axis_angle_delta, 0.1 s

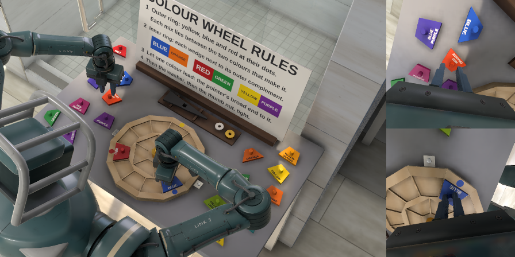R 377 -107 37, 0 0 -100, -96 -30 0, 12. L 524 252 51, 0 1 -100, 33 -94 -1, 27. Base. Camera -205 -528 1401, 47 29 -83, 56 -83 4

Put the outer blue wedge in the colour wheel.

right position: 0.0 0.0 -0.1; rotation: 0.19 -0.98 -0.10 0.1; gripper: 2.7
left position: 0.0 0.0 0.0
base: 0.0 0.0 0.0
